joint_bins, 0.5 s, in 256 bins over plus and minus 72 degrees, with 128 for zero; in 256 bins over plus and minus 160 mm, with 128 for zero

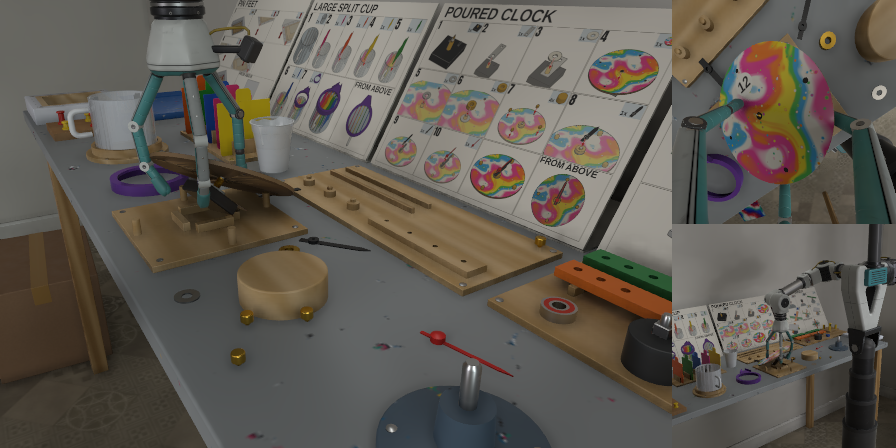R joints 88 7 -108 90 -94 71 67, 413 119 53, 1 0 -100, -96 -29 -1, 93, tips 0 -76 203, 35 20 199, -35 22 199. Torso joints 423. Camera 178 -519 284, 53 75 -39, 82 -58 0

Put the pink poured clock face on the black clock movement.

128 128 128 129 127 128 128 110 128 132 126 127 128 128 128 128 128 128
